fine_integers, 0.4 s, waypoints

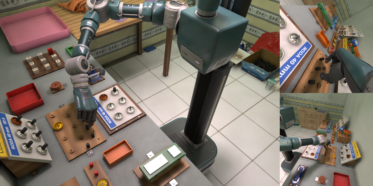R 576 -43 62, 34 8 -94, -7 100 7, 21, tips 15 21 125, 15 72 126, 7 44 74, -10 41 66, -22 40 59. Base. Camera 680 523 765, -37 -59 -71, -84 54 0
57611,-4348,6231,-765,27868,1082,2149,1511,2144,12474,1534,7196,12559,666,4389,7362,-996,4055,6580,-2163,3954,5926,0,0,0

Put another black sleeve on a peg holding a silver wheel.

58027,-4163,5874,-778,27843,1114,2138,1498,2156,12473,1532,7187,12556,663,4388,7345,-997,4058,6595,-2135,3947,5867,-3,-13,-2
